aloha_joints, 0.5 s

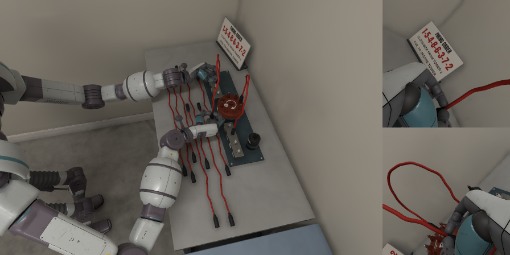R joints 70 46 -54 109 -2 -48 152, 864 -142 959, 67 70 -24, 70 -71 -12, 0, tips 23 45 133, 27 71 136, 9 56 78. L joints 67 12 -28 80 -6 -41 120, 1022 59 928, 71 -66 -24, -65 -75 14, 0, tips 22 -45 133, 27 -70 136, 9 -56 78. Torso joints 417. Base. Camera 491 -655 1835, 24 47 -85, 89 -46 0
[1.166, 0.203, -0.486, 1.392, -0.100, -0.710, 2.096, 0.00, 0.022, -0.045, 0.133, 0.027, -0.070, 0.136, 0.009, -0.056, 0.078, 1.230, 0.808, -0.942, 1.907, -0.038, -0.837, 2.650, 0.00, 0.023, 0.045, 0.133, 0.027, 0.071, 0.136, 0.009, 0.056, 0.078, 0.417, 0.000, 0.000, 0.000]

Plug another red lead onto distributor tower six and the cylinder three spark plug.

[1.171, 0.228, -0.526, 1.375, -0.089, -0.700, 2.156, 0.00, 0.025, -0.052, 0.130, 0.028, -0.063, 0.132, 0.009, -0.056, 0.078, 1.229, 0.808, -0.942, 1.907, -0.039, -0.836, 2.650, 0.00, 0.025, 0.052, 0.130, 0.028, 0.065, 0.132, 0.009, 0.056, 0.079, 0.417, 0.000, 0.000, 0.000]
